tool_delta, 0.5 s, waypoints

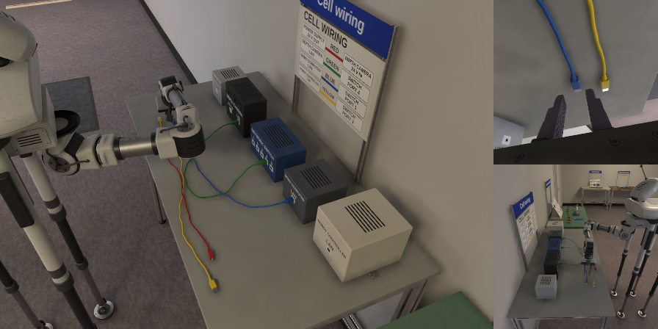R -308 936 1397, -13 86 49, -96 1 -27, 30. Base. Camera 999, 0 66 76, 100 0 0

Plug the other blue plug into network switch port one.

R503500550499500498500
